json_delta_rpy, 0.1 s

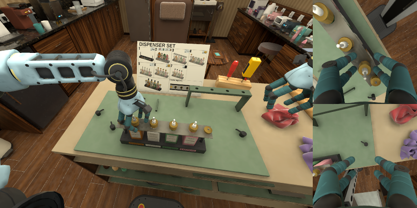R 441 -352 258, 0 0 -100, -16 -99 0, 43, tips 18 -30 131, 19 30 131, -19 30 131, -19 -30 131. L 372 113 164, -9 -12 -99, -82 57 0, 36, tips 19 27 131, 19 -26 130, -19 -27 131, -19 28 131. Base. Camera 132 9 546, 66 9 -74, 13 -99 0

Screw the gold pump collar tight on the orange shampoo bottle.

{"left": {"position": {"x": 3.3, "y": -0.7, "z": 0.3}, "rotation": {"roll": 0.1, "pitch": 0.1, "yaw": 11.7}, "grip": 0.36, "middle": {"middle_x": 0.0, "middle_y": 1.5, "middle_z": -0.7}}}
